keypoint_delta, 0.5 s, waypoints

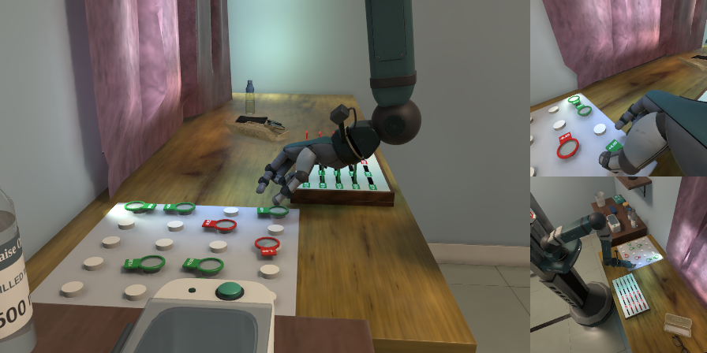R 10 302 789, -65 68 -34, -46 0 89, 25, tips 15 19 124, 15 75 126, 6 43 74. Base. Camera 354, 0 33 94, 100 0 0

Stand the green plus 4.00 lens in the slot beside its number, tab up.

R497527499510506496504507503t500500500i500500500m500500500
